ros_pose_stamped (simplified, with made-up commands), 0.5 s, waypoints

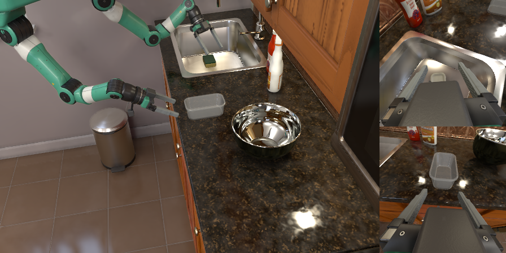R 507 114 967, 50 69 -53, 81 -59 0, 80. L 328 557 977, 70 -7 -71, -10 -99 0, 80. Base. Camera 1411 -641 1864, -56 52 -65, 71 70 -6
right_pose: {position: {x: 0.5071, y: 0.1137, z: 0.9672}, orientation: {x: -0.779, y: -0.396, z: -0.432, w: 0.222}}
right_gripper: {position: 0.0800}
left_pose: {position: {x: 0.3279, y: 0.5574, z: 0.9769}, orientation: {x: 0.923, y: -0.047, z: 0.382, w: 0.018}}
left_gripper: {position: 0.0800}
base: {forward: 0.0000, left: 0.0000, turn_left: 0.000}

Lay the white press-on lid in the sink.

right_pose: {position: {x: 0.5070, y: 0.1128, z: 0.9690}, orientation: {x: -0.776, y: -0.404, z: -0.431, w: 0.223}}
left_pose: {position: {x: 0.3280, y: 0.5576, z: 0.9772}, orientation: {x: 0.922, y: -0.047, z: 0.383, w: 0.019}}
